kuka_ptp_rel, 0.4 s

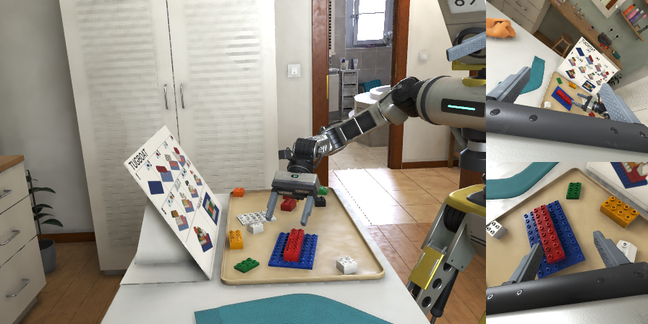R joints 35 51 -45 114 -125 49 7, 500 -141 862, 57 51 -64, 67 -75 0, 80. L joints 31 90 22 138 -83 63 61, 360 232 1216, 84 -41 -36, -25 -87 42, 110. Torso joints 357. Base. Camera 935 713 1263, -35 -90 -26, -93 37 -5

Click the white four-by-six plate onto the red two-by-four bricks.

R: PTP_REL {A1 -3.20, A2 2.82, A3 5.25, A4 4.01, A5 -11.32, A6 7.17, A7 18.05}
L: PTP_REL {A1 0.00, A2 0.05, A3 0.00, A4 0.01, A5 0.02, A6 -0.04, A7 0.03}
